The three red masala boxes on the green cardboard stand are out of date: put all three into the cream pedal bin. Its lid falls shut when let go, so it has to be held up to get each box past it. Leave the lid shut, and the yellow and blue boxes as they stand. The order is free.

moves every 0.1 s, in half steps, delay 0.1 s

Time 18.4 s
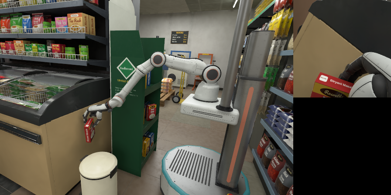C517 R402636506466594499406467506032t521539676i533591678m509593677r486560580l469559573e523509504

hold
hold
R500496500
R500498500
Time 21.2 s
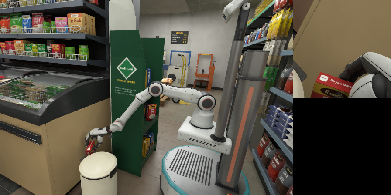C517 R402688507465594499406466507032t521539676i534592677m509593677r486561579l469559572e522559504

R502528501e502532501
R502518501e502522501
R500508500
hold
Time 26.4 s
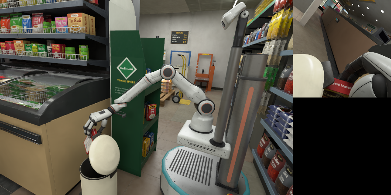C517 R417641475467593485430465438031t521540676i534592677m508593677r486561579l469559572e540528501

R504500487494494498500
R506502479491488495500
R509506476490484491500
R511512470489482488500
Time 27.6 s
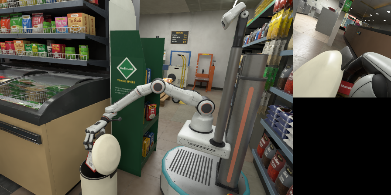C517 R425660460501592460444467424031t521540676i534591677m508593677r486561579l469559572e526554504

R518570501498484499500
R520568504502484507500
R519564506503482511500
R520560504504482516500
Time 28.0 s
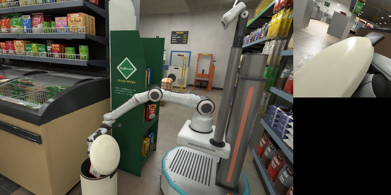C517 R430675460506592461455467417031t521540676i534591677m508593677r486561579l469559572e522569505

R518552503505484518500
R515546500505486520500
R510544501505488518500
R506534500505492512500
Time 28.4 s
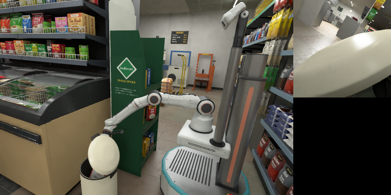C517 R433688461498593464470465411031t521540676i534591677m508593677r486561579l469559572e521576505

R502520499504496509500
R502508499
R500500500
R500496500500500500500
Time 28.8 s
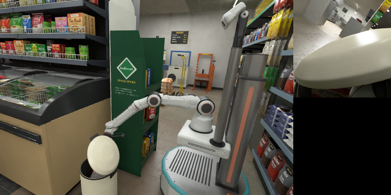C517 R433692461494594466474465410031t521540676i534591677m508593677r486561579l469559572e521579505

hold
Rt503519495i498490497m500492497
Rt501507499i499496499m500497499
Rt500499500i500501500m500501500
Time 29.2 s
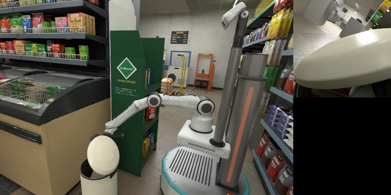C517 R433692461495594466474465410031t521540676i534592677m509593677r486561579l469559572e521579505

Rt500499500
Rt500499499i500502500m500502500
Rt500499500i500502500m500502500
Rt500495500i500507500m500506500r500499502l500499502
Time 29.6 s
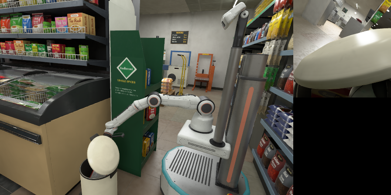C517 R433692461494594466474465410036t521537676i534594677m509595677r486561579l469559572e521579505

Rt500490500i500510500m500510500r500500505l500499504
Rt500492500r500497508l500498504
Ri500505500r500498504l501498508
Rr500496506l501498506
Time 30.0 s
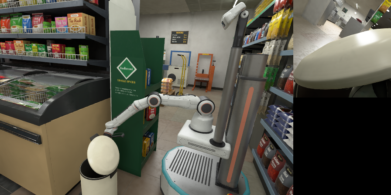C517 R433692461495594466474465410054t521528676i534603678m509604677r486559586l469558576e521579505

Rm500500501r500498507l501500504
Rl501500502
Rr500500503l501500502
Rr500501502
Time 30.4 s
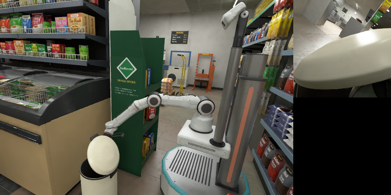C517 R433692461495594466474465410056t521528676i534604678m509605678r486557593l470556583e521579505

Rl500499502
Rr500500501
R500496500t500497501i500504501m500504500
R498486499499502498500t500491501i500509501m500509500
R496472501499504496500t500486500i500514500m500514499
R491454502497508495500t500483500i500517500m500517500
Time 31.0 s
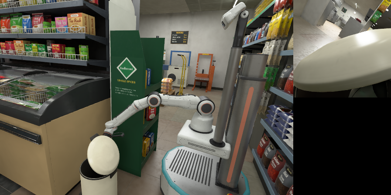C517 R433691461496594465473465410067t521522677i534610678m509611678r486557594l469555585e521579505

R490440499496510493500t500482500i500518500m500518500
R488424499495514488500t501482500i500518500m500518500
R486410498494516486500
R485402500496516486500
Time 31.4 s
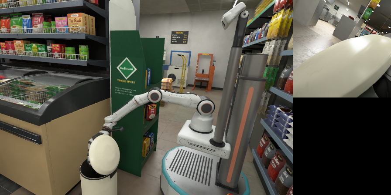C517 R430677460499593462462465414112t521500677i534633678m509633678r486557594l469555585e522571505

R488402499498514487500t500498500
R495402496499512489500
R501400496502510494500
R503398503504508499500
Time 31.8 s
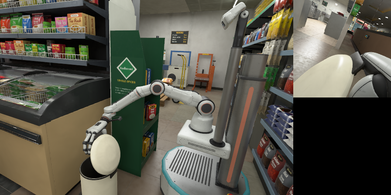C517 R428656460503592461450467420119t521496677i534636678m509636678r486557594l469555585e525557504

R502402509507508504500
R497412510508508509500
R491424510511508513500
R485448515512508516500
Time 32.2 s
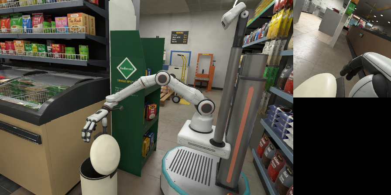C517 R427636462497594466446469422119t521496677i534636678m509636678r486557594l469555585e533539503

R481468522512510518500
R479484531513510518500
R480492540518510518500
R490488535518508516500
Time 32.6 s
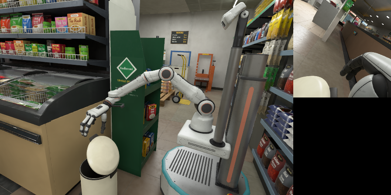C517 R422630468482595476444470423119t521496677i534636678m509636678r486557594l469555585e538531502

R504480524517506513500
R523468513518502509500
R541456508519498507500
R561440505519494506500
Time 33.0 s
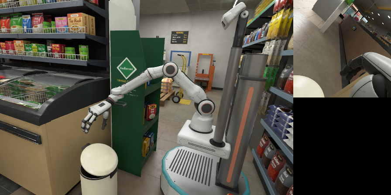C517 R423626473473596489444475421119t521496677i534636678m509636678r486557594l469555585e544523501

R576436505518492503500
R582434503516492501500
R588434504515490500500
R590434505513490499500
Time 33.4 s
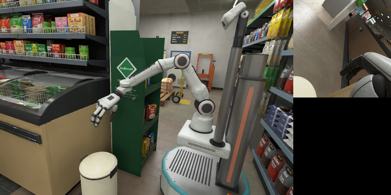C517 R439612475470595500449484415119t521496677i534636678m509637678r486557594l469555585e561509499

R592434506511490499500
R592436506511490497500
R593438508511488497500
R595438510511488499500
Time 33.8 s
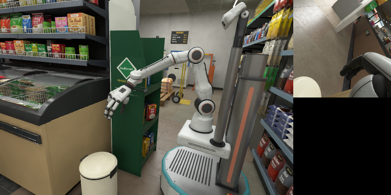C517 R459599476468595506456491411119t521496677i534636678m509637678r486557594l469555585e581499497

R596440515509490498500
R594440521509490498500
R592442528509490496500
R587442537509490496500
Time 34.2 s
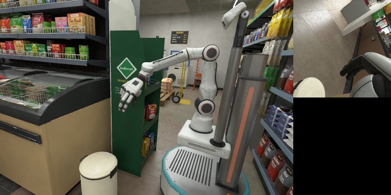C517 R478586480466594510464496407119t521496677i534636678m509637678r486557594l469555585e603495495

R582444546507492496500
R580448556507492496500
R577448564507492496500
R572450567507492496500
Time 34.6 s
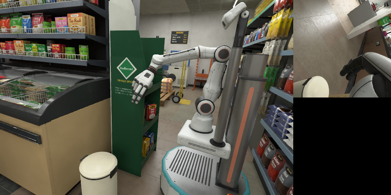C517 R496574490465593512470501405119t521496677i534636678m509637678r486557594l469555585e622495492

R567448571507494496500
R562450576509494496500
R558450581509494496500
R555450584511496497500
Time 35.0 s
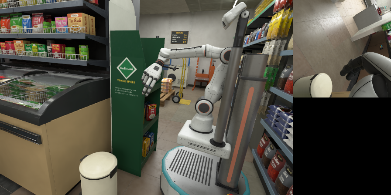C517 R510563506463592515475506403119t521496677i534636678m509637678r486557594l469555585e630497486

R550450587511496499500
R544450587511496499500
R537450590512498501500
R526448593512500501500
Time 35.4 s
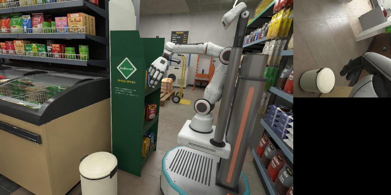C517 R520552524461590520479512403119t521496677i534636678m509637678r486557594l469555585e628498480

R514446596512502503500
R495448596511502505500
R477450593511502505500
R460452588509502505500
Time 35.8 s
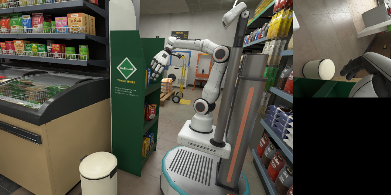C517 R521540544456586526478517404119t521496677i534636678m509637678r486557594l469555585e620496483

R449454583509502507500
R440458579507504510500
R432460576507504512500
R425462572505504512500
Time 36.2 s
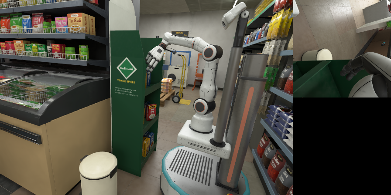C517 R510531562452583530476520405119t521496677i534636678m509637678r486557594l469555585e609494496

R422464569505504512500
R421470567507502512500
R419472564506502514500
R415476565506504514500
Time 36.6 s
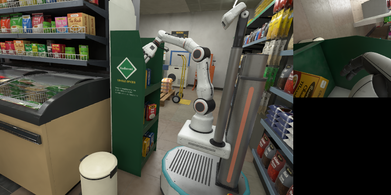C517 R492523577446578533473521406119t521496677i534636678m509637678r486557594l469555585e596497511

R415480563504506516500e440540566
R420486560504506516500
R428494554504504514500
R439502545502504513500
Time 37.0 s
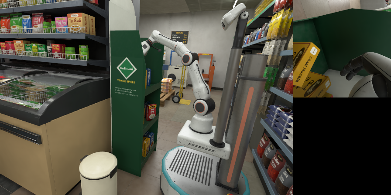C517 R474520590441572536468520407119t521496677i534636678m509636678r486557594l469555585e582506526

R453510534501504511500
R469510527500504508500
R482512518
R493508510
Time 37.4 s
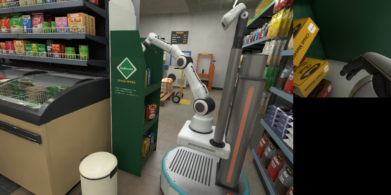C517 R465522597438569537464517408119t521496677i534636678m509637678r486557594l469555585e575512534

R498502501499500502500
hold
hold
R502498501
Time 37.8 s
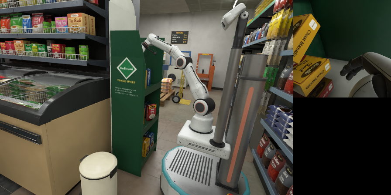C517 R464523597437569537464517408119t521496677i534636678m509637678r486557594l469555585e575513534

hold
R502500501498500499500
R499504502496502499500
R496508507492504500500
R495510511488506499500
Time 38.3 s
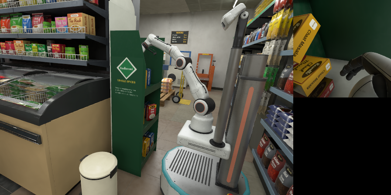C517 R464524598438570536463515408119t521496677i534636678m509637678r486557594l469555585e574513535

R494518515486506498500
R492522514484506498500
R494524513486506498500
R497530512488506499500
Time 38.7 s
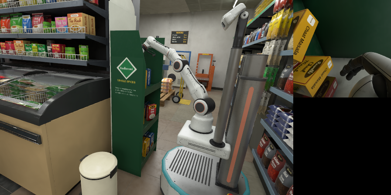C517 R462528601441575531459505409119t521496677i534636678m509637678r486557594l469555585e570519541

R498532508492504498500
R499532504496502499500
R500530500
R502526499
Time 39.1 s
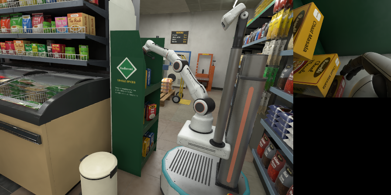C517 R462536602443577528457501410119t521496677i534636678m509637678r486557594l469555585e570519542

R502526499
R502522499
R502516499
hold
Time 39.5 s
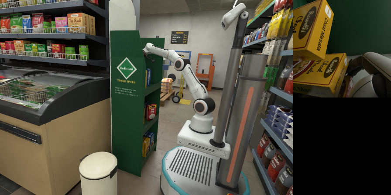C517 R462542602443577528457501410119t521497677i534636678m509637678r486557594l469555585e573516539

hold
hold
Rt500504500i500496500m500495500
hold
Rt500504500i500496500m500495500
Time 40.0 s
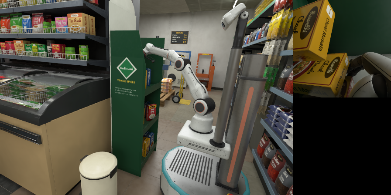C517 R462542602443577528457501410114t521499677i534634678m509634678r486557594l469555585e573516539

Rt500504500i500496500m500495500
Rt500504500i500495500m500495500
Ri500495500m500495500
Rt500503500i500495500m500495500
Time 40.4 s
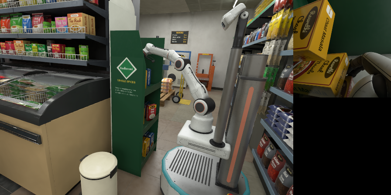C517 R462542602443577528457501410104t522504677i533629678m509628678r486557594l469555585e573516539

Rt500503500i500495500m500495500
Rt500503500i500495500m500495500
Rt500499500i501500500m500501500
Rt500510500i500496500m500496499r500500498l501500499
Rt500522500i500491500m500491499r500500496l501501496
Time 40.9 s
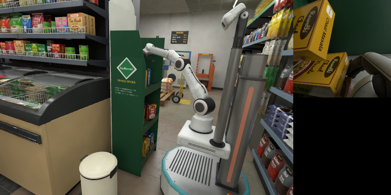C517 R462542602443577528457501410099t522504677i534625678m509625678r486557594l469555585e573516539

Rt501531499i499486500m500485498r500500496
Ri499486500r500500496l501501496
R502492499t502529498i499484500m500484498r500500496l501501496
R505482497501500502500m500484498r500500496
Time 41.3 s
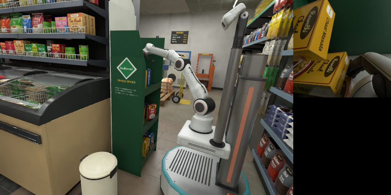C517 R462542602443577528457501410093t521509677i534623678m509623678r486557589l470556580e573516539

R507470498503500505500r500501496l500501497
R509460496503500505500t501529498r500501496l500501497
R512448495505500505500
R514438494506498508500r499501496l500501497
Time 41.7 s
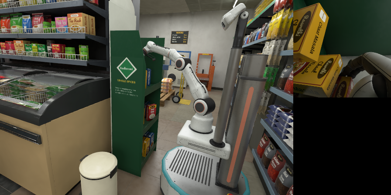C517 R463535602440575530457501410093t522509677i534623678m509622678r486557584l470558576e574515538

R517430492505500510500
R519430493505500510500
R518438495505500510500r500502498l500501498
R516448496504500507500
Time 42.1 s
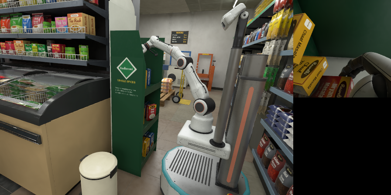C517 R466520601435569533457502410093t522509677i534623678m509622678r486558581l469559573e576513537

R512458495503500505500
R507472496503500505500r499502499
R505482497
hold
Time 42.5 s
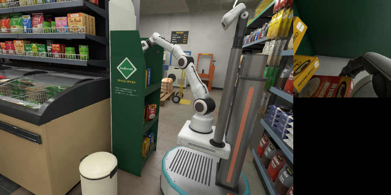C517 R468513600432565534457503410093t522509677i534623678m509622678r486560580l469560572e578512536

hold
hold
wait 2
R503498497
hold
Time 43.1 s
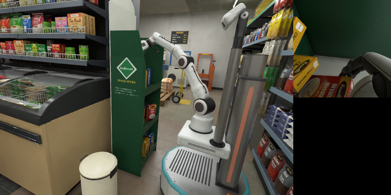C517 R468512600432565534457502410093t522509677i534623678m509622678r485561579l469560572e578512536

hold
R502498499
hold
R502496499
R505486497501500502500
R510474495501500504500
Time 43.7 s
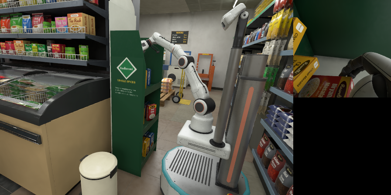C517 R468512600432565534457502410093t522509677i534623678m509622678r485561579l469560572e578512536

R515458492502500507500
R521450491504498509500
R532444490505498510500
R545444488505500505500
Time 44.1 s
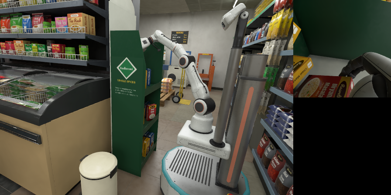C517 R471504599429561535457502410093t522509677i534623678m509622678r485561579l469560572e580510535

R564450481504500501500
R581464479503498497500
R590474476502498492500
R593486473503498488500
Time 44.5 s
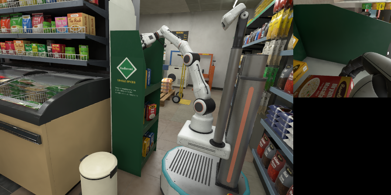C517 R484494596427559536458504409093t522509677i534623678m509622678r485561579l469560572e588505529

R598494472502498486500
R598500472500500485500
R593510474500500485500
R586518475498498487500
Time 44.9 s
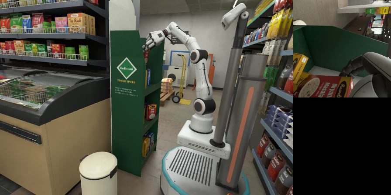C517 R504492590432563537459509409093t522509677i534623678m509622678r485561579l469560572e597500520

R568528480498496487500
R552538486495496488500
R531550492493496490500
R517564499490494491500
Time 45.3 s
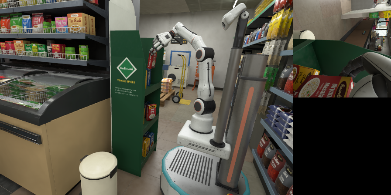C517 R520498586436568535462511408093t522509677i534623678m509622678r485561579l469560572e603497511

R501580502488490492500
R493590504485490494500
R490596507487490494500
R490592507490492497500
